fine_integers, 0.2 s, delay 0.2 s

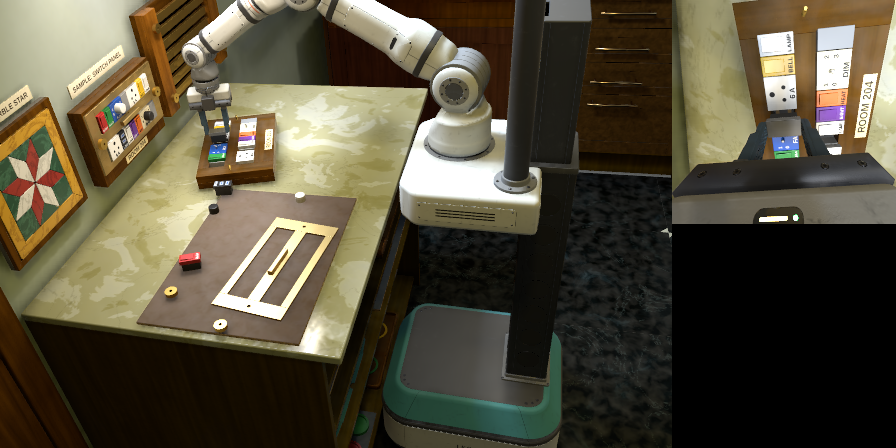R 732 -80 95, 1 0 -100, -95 -32 0, 46. Base. Camera -88 1347 940, 27 -75 -60, -96 -26 -9
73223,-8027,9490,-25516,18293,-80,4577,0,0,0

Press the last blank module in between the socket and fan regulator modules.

73339,-7995,7542,-25584,18344,-123,3634,9,5,-1
